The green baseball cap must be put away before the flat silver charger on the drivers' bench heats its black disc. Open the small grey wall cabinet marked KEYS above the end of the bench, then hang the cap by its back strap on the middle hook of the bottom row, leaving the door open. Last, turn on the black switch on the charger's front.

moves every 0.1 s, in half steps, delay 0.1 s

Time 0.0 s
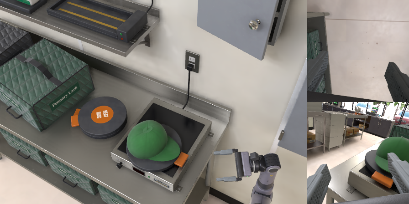C549 R545796419400507500497462593094e604865418 L437772321500600501436500423094e465752264

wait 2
R496496498498498501500
R494488494498496504500
R490480492496494505500e509486506
R485472488494492506500e515480509
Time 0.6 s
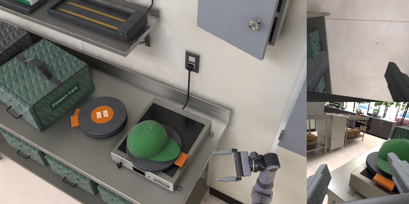C549 R544794418400505497496464593094e605864418 L437772321500600501436500423094e465752264

R480466484493488507500e517474513
R478460481491486508500e519470514
R476454480486484509500e521464515
R472448478482482509500e522458517
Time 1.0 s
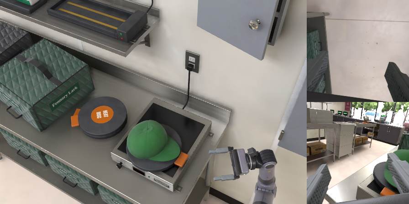C549 R539785414401499487488470595094e609857421 L437772321500600501436500423094e465752264

R467446478478482509500e522454517
R465444482473484510500e524450516
R463442486469484510500e527446513
R460442492466486510500e529440512
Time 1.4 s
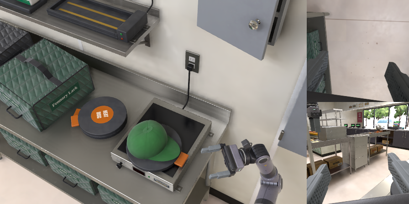C549 R531773410404488476478488597094e615845425 L437772321500600501436500423094e465752264

R457442503460488508500e530436510
R455444514456492509500e528432506
R452448528453498511500
R452454544450502510500
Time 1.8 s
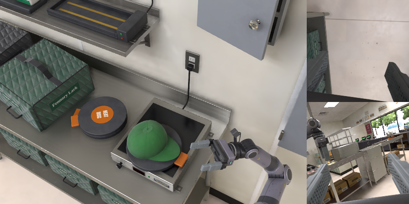C549 R521762413406474477472516595094e621830426 L437772321500600501436500423094e465752264

R454458562450508510500
R459464581449514513500
R467472594450520515500
R480478610453528516500
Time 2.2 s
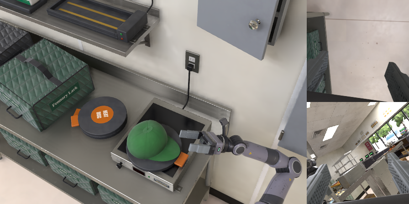C549 R513754429408460498477548585094e625813424 L437772321500600501436500423094e465752264

R494482622458534520500
R516484630461538525500
R536488631467542526500e507420467
R559484626474546526500e507414458
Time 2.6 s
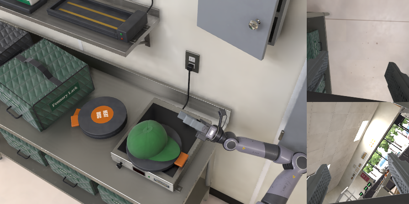C549 R516751456420450534489568573094e627796419 L437772321500600501436500423094e465752264

R582480614480548529500e503422456
R596478603487548532500e499430458
R611472589496548531500e495434458
R619468569502548529500e494440457
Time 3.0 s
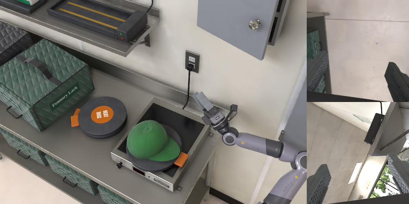C549 R536746478450439562497572569094e627781410 L437772321500600501436500423094e465752264

R623464548507546529500e492448458
R621462530510542527500e492452460
R616460514513538525500e491458463
R608462503516536521500e490464466
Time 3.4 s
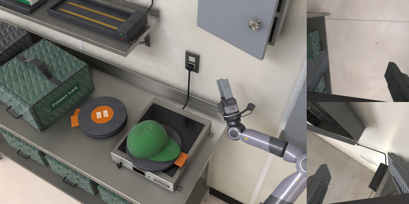C549 R562738485483427567505567574094e626771401 L437772321500600501436500423094e465752264

R595466492516532518500e491470470
R580468487515526516500e491476475
R566474484513520513500e492480479
R550480485511516510500e495486484
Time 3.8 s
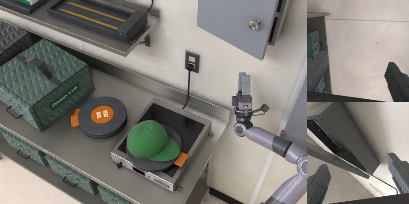C549 R580731482504419559513559580094e624766395 L437772321500600501436500423094e465752264

R535484488509512506500e495490489
R519492493505508504500e497494495
R508498497
R502500499
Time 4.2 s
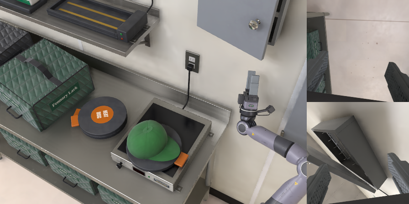C549 R585729480511417555516556581094e623764394 L437772321500600501436500423094e465752264

hold
hold
R498492501502498499460
R501484502503498501460e509512506
R502470503503498501460e515520509
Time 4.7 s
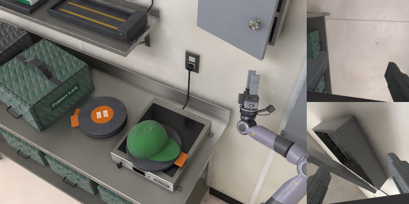C549 R585727480510417554515555582094e624765394 L437772321500600501436501423094e465752264

R502456503504496500500e516522511
R504448502506494498500e516522514
R504446502506494498460e512522516
R504446502506496498460e508518516
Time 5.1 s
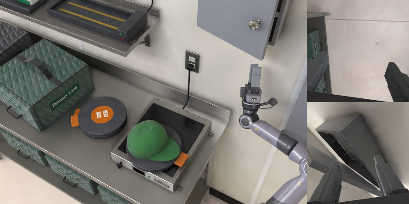C549 R586717481508415552513552584054e627770397 L437772321500600501436500423094e465752264

R502446503506496498460
R502448503504496500460
R502446503504496500464
R501440502e488496510
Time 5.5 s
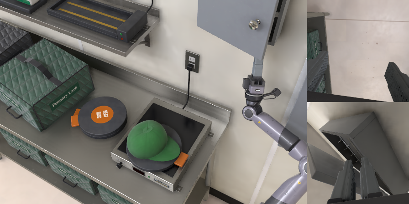C549 R587705482506413548511549587014e626770399 L437772321500600501436500423094e465752264

R500436500502498499500e488496510
R494440494500498500500e483488503
R486448485497496499500e486488500
R465468468494492499500e501500497
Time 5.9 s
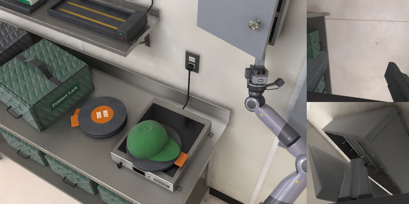C549 R585692480505413549509549587000e623768401 L437772321500600501436500423094e465752264

R450486451493488500500e511506498
R439494441493484500500
R436496441493484500500e501494487
R433498443493482500500e496492493
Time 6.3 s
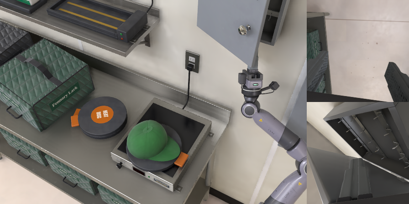C549 R573690469500416554500554584000e624768399 L437772321500600501436500423094e465752264

R430500450490482499500e491494501
R426500457490482499500e485494510
R423500461490480499500e479492516
R420500468489480498500e474488514
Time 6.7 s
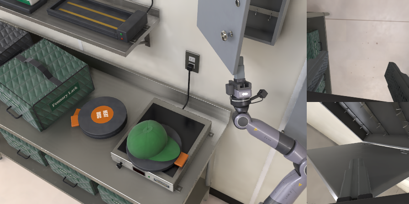C549 R558690460492420560489560579000e621766400 L437772321500600501436500423094e465752264

R419500473491482496500e466486514
R415500478491482496500e459484514
R414500484491480496500e456486521
R415500490491480496500e452490525
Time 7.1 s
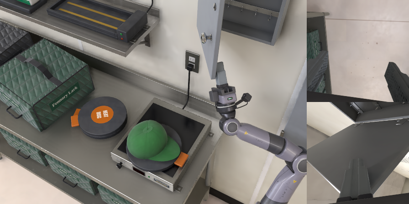C549 R539690455482425564479566572000e612763404 L437772321500600501436500423094e465752264

R415500497491480496500e448488523
R412500503491480496500e444490524
R414500510491480496500e442498527
R415502518491480496500e440500529
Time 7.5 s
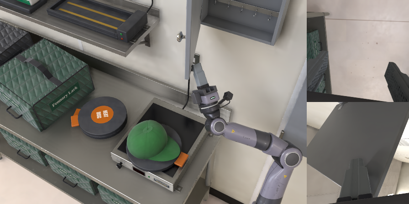C549 R521690455470430565471572563000e600761409 L437772320500600501436500423094e465752264

R420504522491480496500e442502525
R438516518489484493500e463508521
R464534511486488490500e491512515
R499558498484492489500
